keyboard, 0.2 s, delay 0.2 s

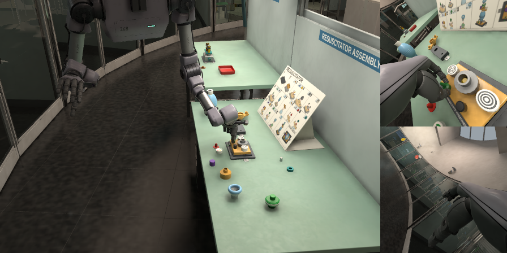R -396 444 1039, -1 65 -76, 40 -69 -60, 96, tips 15 -12 123, 26 105 124, 5 106 125, -16 106 122, -40 102 103. L 204 863 1541, 0 100 0, -20 0 -98, 4, tips 15 -33 124, 22 -60 125, 5 -45 63, -12 -43 56, -28 -40 50. Base. Camera 916, -1 45 89, 100 2 0

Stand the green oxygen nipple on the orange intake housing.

L> r1 e6 x4
